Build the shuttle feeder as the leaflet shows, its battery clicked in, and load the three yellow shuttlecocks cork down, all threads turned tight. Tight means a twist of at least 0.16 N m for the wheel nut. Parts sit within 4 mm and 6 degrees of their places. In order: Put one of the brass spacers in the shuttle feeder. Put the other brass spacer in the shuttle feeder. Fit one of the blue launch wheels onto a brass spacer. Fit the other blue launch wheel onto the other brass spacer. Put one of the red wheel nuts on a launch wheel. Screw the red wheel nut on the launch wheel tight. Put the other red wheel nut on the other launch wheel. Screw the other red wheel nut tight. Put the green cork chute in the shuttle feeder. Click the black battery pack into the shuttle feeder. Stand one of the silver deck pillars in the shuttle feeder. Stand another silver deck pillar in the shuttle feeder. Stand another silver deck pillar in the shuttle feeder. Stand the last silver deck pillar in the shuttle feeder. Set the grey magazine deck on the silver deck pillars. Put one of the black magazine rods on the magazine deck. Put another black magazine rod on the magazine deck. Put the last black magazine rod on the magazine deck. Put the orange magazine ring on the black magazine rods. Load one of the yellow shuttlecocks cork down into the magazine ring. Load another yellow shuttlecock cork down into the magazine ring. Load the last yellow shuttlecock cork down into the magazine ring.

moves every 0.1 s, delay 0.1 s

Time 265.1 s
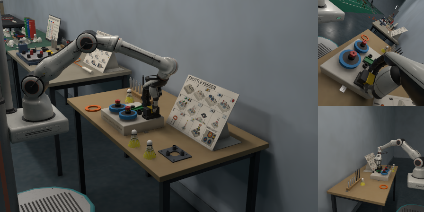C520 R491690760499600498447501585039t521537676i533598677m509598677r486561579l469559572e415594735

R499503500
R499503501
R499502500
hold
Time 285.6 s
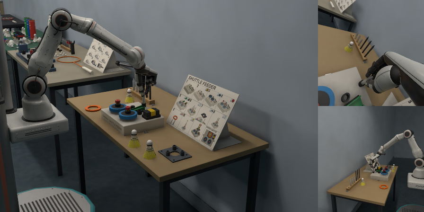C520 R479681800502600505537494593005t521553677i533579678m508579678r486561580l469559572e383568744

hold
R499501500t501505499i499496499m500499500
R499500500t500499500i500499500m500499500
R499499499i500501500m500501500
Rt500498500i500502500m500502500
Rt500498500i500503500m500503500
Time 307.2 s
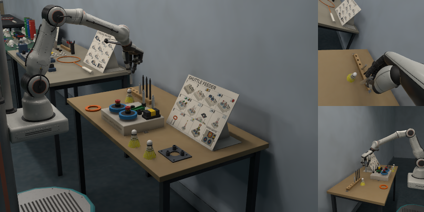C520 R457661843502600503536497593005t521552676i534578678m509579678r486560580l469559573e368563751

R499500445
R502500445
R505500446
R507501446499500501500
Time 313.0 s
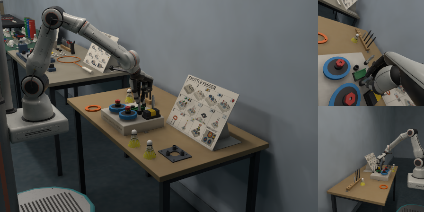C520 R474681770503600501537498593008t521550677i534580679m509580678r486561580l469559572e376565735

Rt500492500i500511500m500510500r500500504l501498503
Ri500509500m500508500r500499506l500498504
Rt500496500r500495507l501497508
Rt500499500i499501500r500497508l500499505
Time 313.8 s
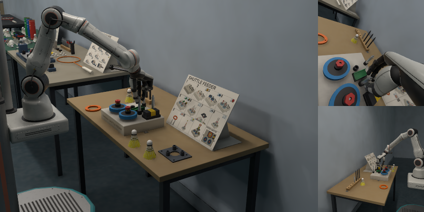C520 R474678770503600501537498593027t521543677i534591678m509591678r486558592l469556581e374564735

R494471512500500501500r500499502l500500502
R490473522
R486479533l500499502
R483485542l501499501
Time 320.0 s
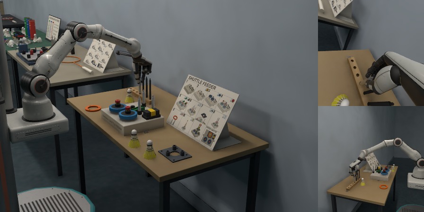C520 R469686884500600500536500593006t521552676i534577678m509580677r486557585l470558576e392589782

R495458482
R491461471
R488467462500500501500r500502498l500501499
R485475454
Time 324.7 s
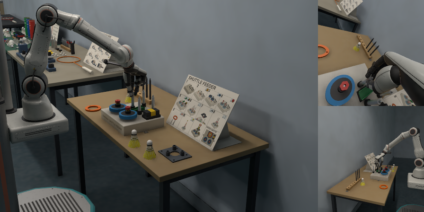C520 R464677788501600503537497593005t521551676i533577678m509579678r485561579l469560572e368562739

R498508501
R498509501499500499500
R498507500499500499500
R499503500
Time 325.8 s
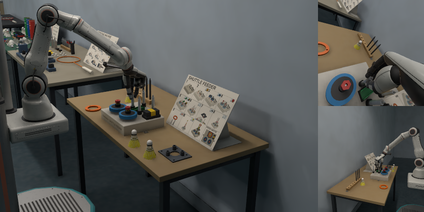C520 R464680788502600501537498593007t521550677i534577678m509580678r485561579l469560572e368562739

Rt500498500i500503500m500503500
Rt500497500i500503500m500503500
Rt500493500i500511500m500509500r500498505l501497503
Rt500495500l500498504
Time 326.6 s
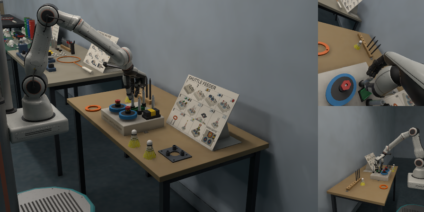C520 R464680788502600501537498593026t521543677i534590678m509590678r486558590l469556580e368562739

R500481497500502500500t500493500i500507500m500506500r500500503l500500502
R500474495500504500500t500488500i500512500m500512500l500500502
R501474487500508500500t500484500i500516500m500516500r500499502l500500502
R503479477500513500500t500483500i500517500m500517500
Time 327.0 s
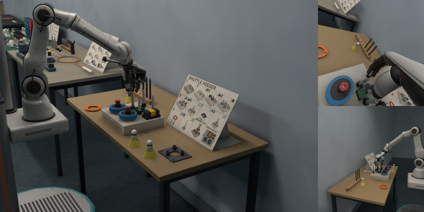C520 R464670785503600501543498590049t521532677i534602678m509602678r486557593l469556583e362560738

R505489468500517501500t500482500i500517500m500517500
R506497463500518501500t500482500i500517500m500517500l501499501
R507503461500519500500t500484500i500515500m500515500
R507506461499519500500
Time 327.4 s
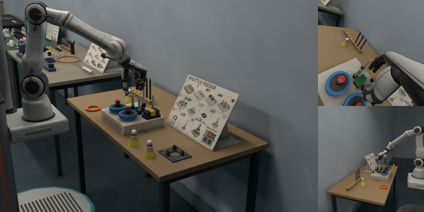C520 R466668772502600502563497578088t521512677i534621678m509622678r486557594l469556584e356560736

R507508460499519500500
R508509461499519500500
R509509462499519500500
R511509463499519500500
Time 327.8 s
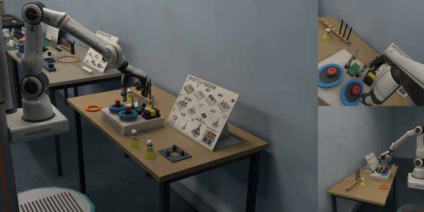C520 R471672753501600502584498554102t521504677i534628678m509628678r486557594l470555584e354559734

R512510462499519500500
R514510463498519499500
R516509465498519499500
R517509466499519500500
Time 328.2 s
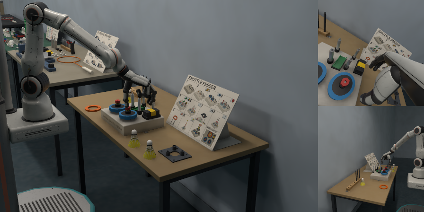C520 R477676737502600502596498527102t521504677i534628678m509628678r486557594l470555584e357560733

R518509466499518500500
R519508467498518500500
R519507470498517499500
R520507472499517499500
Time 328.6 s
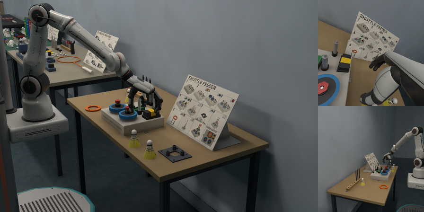C520 R485679723501600501600499500102t521504677i534628678m509628678r486557594l470555584e365561732

R518507474499516500500
R518506476498514500500
R519506477498514499500
R520506476499515499500
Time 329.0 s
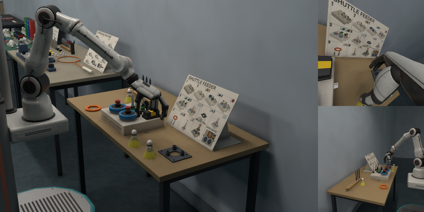C520 R493683713501600501597500477102t521504677i534628678m509628678r486557594l470555584e373564730

R522506475499516500500
R524506473499517500500
R526507472498518500500
R527507471498519500500
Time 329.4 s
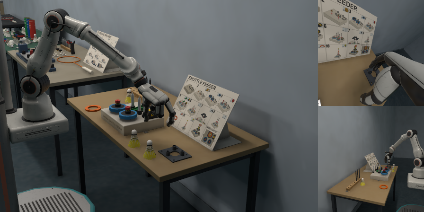C520 R502685703500600502590501456102t521504677i534628678m509628678r486557594l470555584e381567728

R527508471498519500500
R527509471498519499500
R526511472498519499500
R525514473499519500500
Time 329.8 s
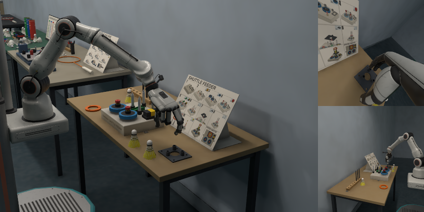C520 R514689690500600501574501433102t521504677i534628678m509628678r486557594l470555584e395575725

R523518476499518500500
R520520479498515500500
R513518486498510499500
R507514492499506499500
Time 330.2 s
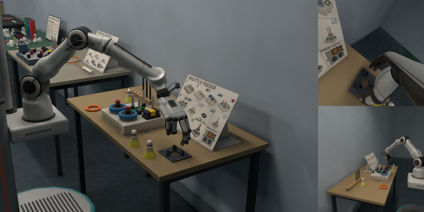C520 R524697680499600502555502417102t521505677i534628678m509628678r486557594l470555584e408587722

R502508497
hold
R499499501
R499498500499500500500
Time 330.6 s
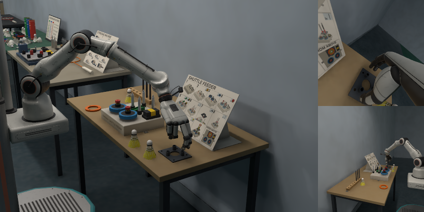C520 R525700679500600501552501415102t521505677i534628678m509628678r486557594l470555584e411591722

R499499500
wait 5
R499498501
hold
hold
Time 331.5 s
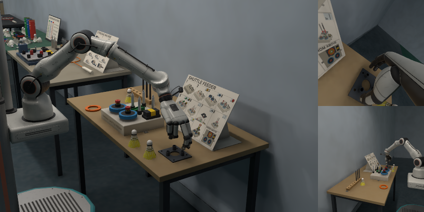C520 R525700679500600500552501415102t521505677i534628678m509628678r486557594l470555584e412591722

hold
R498501501
R498504502
R499510502
R499514502
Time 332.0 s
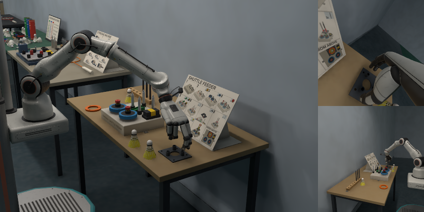C520 R525703679500600500552501415102t521505677i534628678m509628678r486557594l470555584e412592722

R499516501
R499514501t501503500i500497500m500497500
R498510501t500509500i500492500m500492500
R498505500t500512500i500488500m500488500
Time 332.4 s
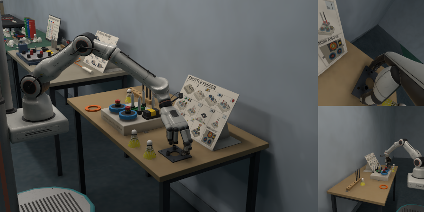C520 R525709680499600500552501415099t521506677i534626678m509627678r486557594l470555584e414594722

R499501500500501499500t500511500i500488500m500488500
Rt500499500i500499500m500499500
Rt500503500i499500500m500499500r500500499l500500499
Rt501510500i499498500m500497499r500500496l501501497
Rt501516499i499492500m500492499l501501496
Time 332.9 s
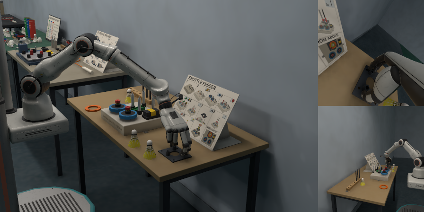C520 R525710680500600501552500414081t521515677i534617678m509617678r486557593l470555584e415595722

Rr500500496l501501496
Rt500514499i500491500m500491499r500500496l501501496
Rt500515498i499491499r500501496
Rt500515499r500501496l500501497
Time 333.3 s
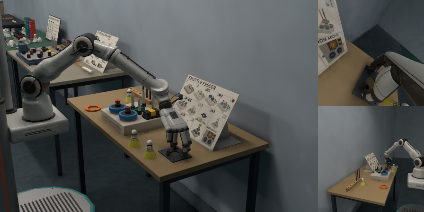C520 R525710680500600500552500414077t521517677i534614678m508616678r486557588l470557578e415595722

R498495501500499500500i499494499m500491498r500501496l500501497
R498491501500497500500
R498484503500494500500r500501496l500501497
R496480505500490500500
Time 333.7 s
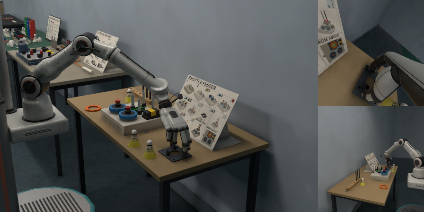C520 R525708680500600500554500416076t521517677i534613678m508616678r486558583l470558575e413592722

R494478509500486500500
R492479513500483500500m501491499r499502498l500501499
R491481516500482500500
R490483518501482500500
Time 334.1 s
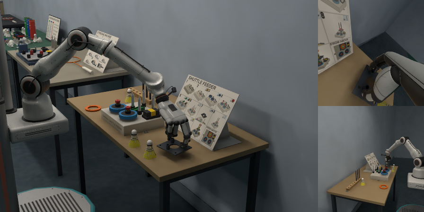C520 R523700685500600500572500430076t521518677i534613678m508616678r486559580l469559573e405584722

R489485520501482500500r500502499
R489485520501481500500
R489487520501482500500
R489488520501483500500
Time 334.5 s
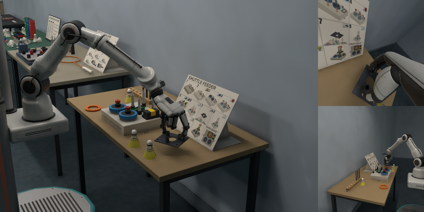C520 R518694693500600499588500453076t521518677i534613678m508616678r486561579l469560572e398578723

R490489519501484500500
R490490518501484500500
R490491518502485500500
R491491518502485500500
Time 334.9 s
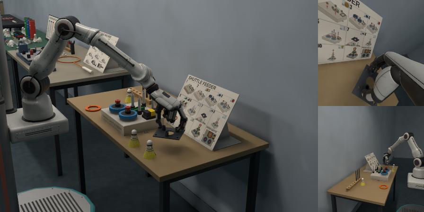C520 R514690701500600499597500476076t521518677i534613678m508616678r486561579l469560572e392574724

R491491518501484500500
R490490519501484500500
R489490520502484501500
R489490521502483501500
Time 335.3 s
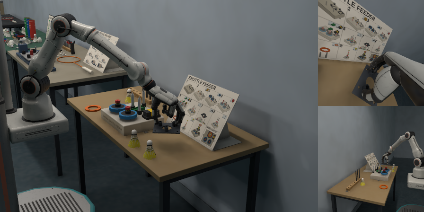C520 R510686709500600499600500499076t521518677i534613678m508616678r486561579l469560572e388571725

R490490522502482500500
R489490522501481500500
R489489522501481500500
R489489522502482500500
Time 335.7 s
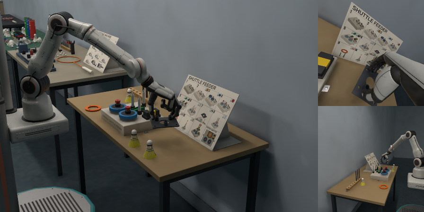C520 R506682718500600499596500526076t521518677i534613678m508616678r486561579l469560572e385569725

R489490522502482501500
R488490522502482501500
R488490522501482501500
R489489522501481501500
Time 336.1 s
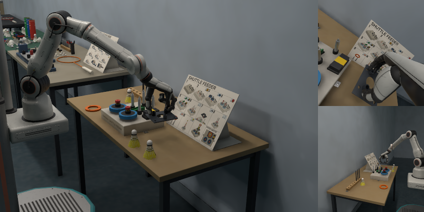C520 R502679726500600500587500549076t521518677i534613678m508616678r486561579l469560572e384569726

R489489523501481501500
R489490522501482501500
R488490523501482501500
R489490522502481501500i498495499m502491498
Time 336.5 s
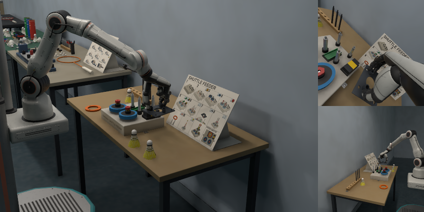C520 R497674737501600499568500573076t521518677i534613678m508616678r486561579l469560572e384568727

R489490522501481501500
R489491522501482501500
R488490523501482501500
R488490522501481501500
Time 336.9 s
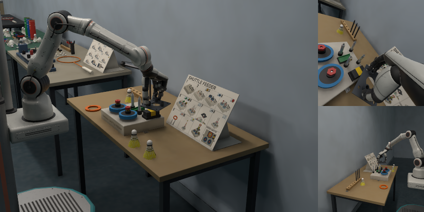C520 R492670746501600500545500589076t521517677i534613677m509616678r486561579l469560572e386569729

R489489523501481501500
R489490522501482502500
R488490522500482502500
R488490523500481501500
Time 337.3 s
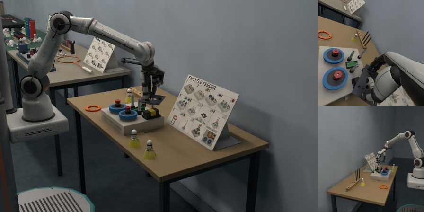C520 R487666755501600500519500598076t521517677i534613677m509616678r486561579l469560572e388570731

R488490523501481501500
R489491522501482502500
R489492522500482502500
R488492523500481501500
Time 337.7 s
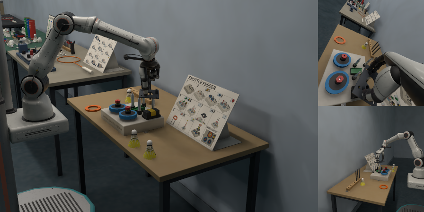C520 R483662764501600500494500600076t521517677i534613677m509616678r486561579l469560572e390571733

R487493524501481501500
R488495523500482501500
R488499522500483501500
R488502522500484501500
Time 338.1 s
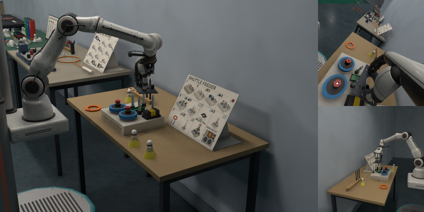C520 R478660775501600500464500593076t521517677i534613677m509616678r486561579l469560572e394574739

R491508517500487501500
R493513512500492501500
R496513507500496501500
R497509503
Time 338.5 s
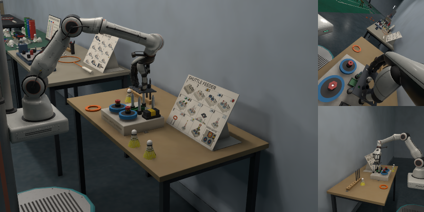C520 R475663781500600500449500586076t521517677i534613677m509616678r486561579l469560572e396576742

R498504500
R499500500
R499499500501500500500
R499499500
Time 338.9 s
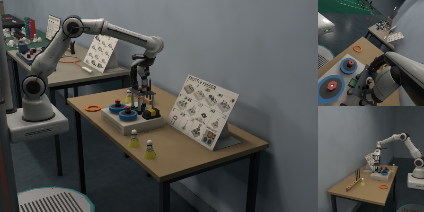C520 R474666782500600500448500585076t521517677i534613677m509616678r486561579l469560572e397576742

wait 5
R499499499
hold
hold
hold
R499500499501500498500t502515498i497494500
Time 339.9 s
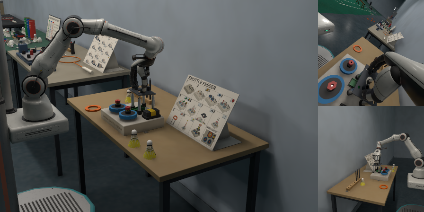C520 R474666782499600500448499585076t521517677i534613677m509616678r486561579l469560572e397576742

R498501498501499496500
R497502498501499495500
R497504498502499496500
R498504499502499497500
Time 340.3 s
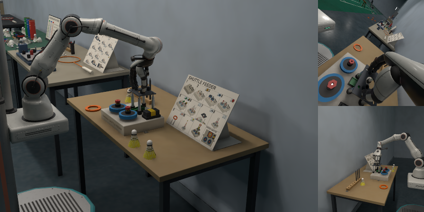C520 R474667781504600501447501585076t523517676i534613678m509616678r486561579l469560572e395575741

R499505499t499515499
R499506500
R499508499
R499506499
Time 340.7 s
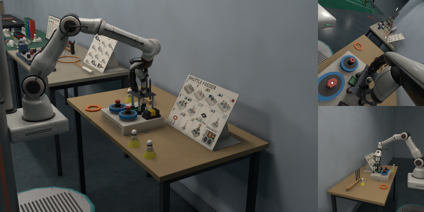C520 R474671781506600503447501585076t522517676i534613678m509616678r486561579l469560572e395575741

R499503499
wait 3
Rt500508500i499497500m501495499
R499499500t500499500i500499500m500499500
Ri500501500m500501500
Rt500499500i500502500m500502500
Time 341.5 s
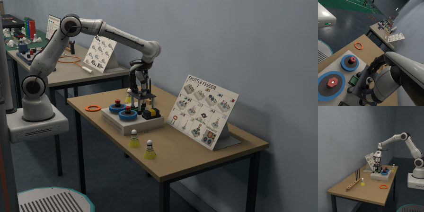C520 R474672781506600503447501585079t522515677i534613678m509617678r486561579l469560572e395575741

Rt500499500i499503500m500503500
Rt500498500i499503500m500503500
Rt500493500i499511500m500508500r500498505l501497503
Rt500494500i500511500m500506500l500498504
R499495499i500507500m500502500r500497509l501497508
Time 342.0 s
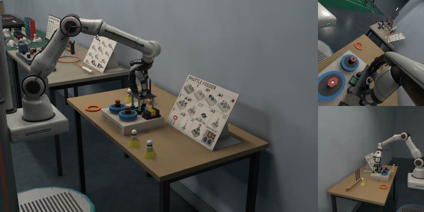C520 R474672781506600503447501585091t522511677i533622678m509624678r486560582l469558574e395575741

R499490499i501500500r500499506l500499505
R499483499r500500505
R499479500r500500503l501500502
R499480500r500500503l501500502
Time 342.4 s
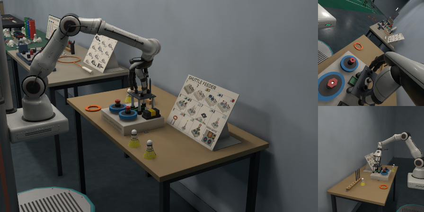C520 R474667781507600503447501585095t522508677i534624678m509624678r486558590l469556580e393573741

R500485500r500500503l501500502
R499492500r500499502l500500502
Rr500499502l500500502
hold
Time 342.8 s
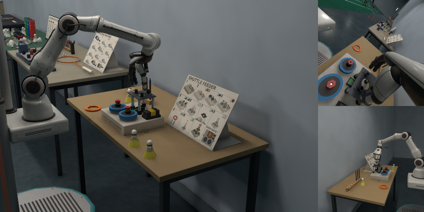C520 R474662781506600503447501585095t522508677i534624678m509624678r486557593l469556583e392573741

Rl501499501
hold
Rt500499500i499502500m500496499
Rt499492501i495510501m499472489
Rt500483500i492518500m498448464
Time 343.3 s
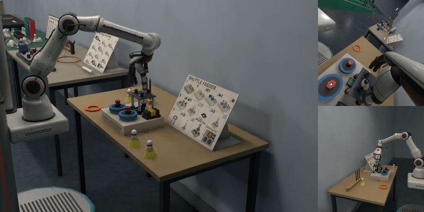C520 R474662781506600503447501585094t521506677i532628678m508615675r486557594l470555584e392573741

R499499499t500482499i492518499m500448441
Rt500485498i492511498m503469443
Ri495506498
Rt500496499
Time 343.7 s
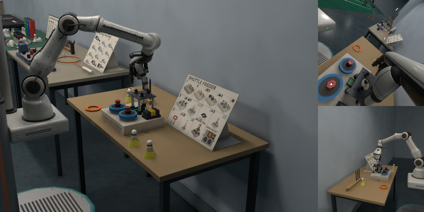C520 R474662781506600503447501585097t521486676i523647677m509562612r486557594l470555584e392573741

Rm500500496
Rt500505501i500498500
R499495502500501500500t501511502i500493502m500500499
R499491505500503500500t500516501i500488501
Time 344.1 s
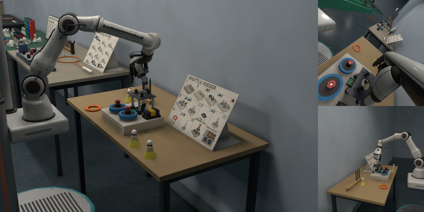C520 R474661781506600503447501585092t521490676i522645677m509562605r486557594l470555584e392573741

R500486515500506500500t500513500i500485501
R500483526500509501500t500510500i500488500
R500486538500512501500t500510500i500488500
R500492546501513500500t500514500i500488500
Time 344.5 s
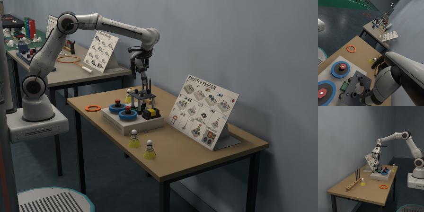C520 R474656792505600502459500591068t522506677i522628678m509562605r486557594l470555584e390572743

R500497552501514500500i500488500
R500500553501515500500t500510500i500488500
R500503553501515500500t500510500i500488500
R500504552502515499500t500509500i500488500
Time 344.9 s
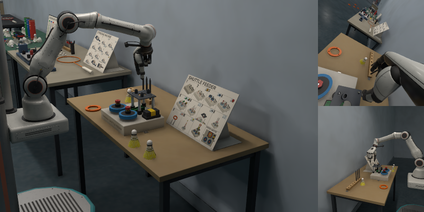C520 R474656815503600500479501598045t521520677i522611678m509562605r486557594l470555584e389572750

R500504552502514499500t500509500i500495500
R500504552502514499500t500507500i500495500
R501505553502515499500t500503500i500496500
R501505553502515499500t500499500i499500500
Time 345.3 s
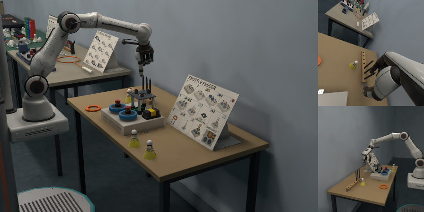C520 R475658838501600499501501600032t521529677i522604678m509562605r486557594l470555584e389574758

R501506552502515500500t500504499i500496499m500500499r500500499l500500499
R500507552501515500500t500501500i500499500m500500501r499500500l500501500
R500511551501514499500t500503500i500496500m500501500r500500499
R501514548502514499500t500508499i500492499m500500497r500501497l500501498
